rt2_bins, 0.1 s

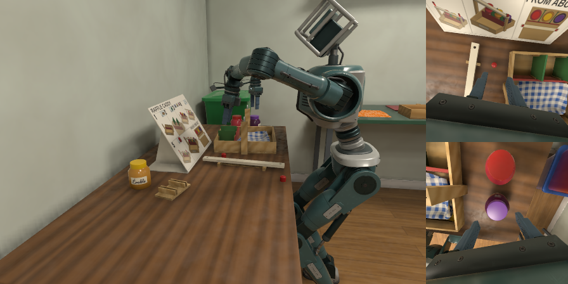R 388 -389 953, 1 1 -100, 41 -91 0, 78. L 472 102 973, 20 0 -98, -11 -99 -3, 40. Base. Camera 245 1287 1248, 23 -93 -30, -97 -23 -3

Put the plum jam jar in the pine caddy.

0 128 128 128 128 128 128 75 126 146 131 128 130 124 162 128 128 128
